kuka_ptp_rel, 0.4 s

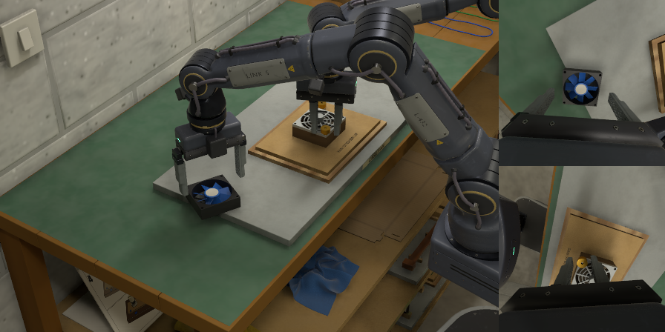R joints -63 61 -20 56 5 80 107, 398 223 81, 0 0 -100, 85 53 0, 34. L joints 21 23 -9 75 -15 73 -45, 453 485 74, 0 0 -100, -33 -94 0, 104. Torso joints 425. Base. Camera -466 1275 986, 58 -56 -59, -71 -70 -4

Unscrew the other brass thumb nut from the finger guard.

R: PTP_REL {A1 0.08, A2 0.10, A3 0.03, A4 -0.04, A5 -0.01, A6 0.01, A7 0.00}
R: GRIP(0.0)
